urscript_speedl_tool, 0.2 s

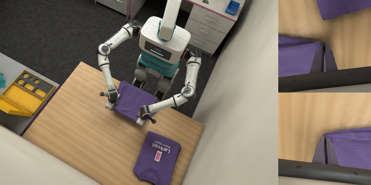R -82 1581 565, -3 100 -5, 47 6 88, 5. L 138 1581 448, -3 100 -5, -47 -6 -88, 6. Base. Camera 2456, 7 91 41, 100 -8 0

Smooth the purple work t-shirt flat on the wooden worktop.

speedl(in_tool([-0.002, -0.076, 0.071, 0.02, -0.01, 0.00]), a=5) # right
rq_move(255) # right
speedl(in_tool([0.001, 0.081, 0.074, 0.00, 0.00, 0.00]), a=5) # left
rq_move(242) # left
set_base([0.000, 0.000, 0.00])
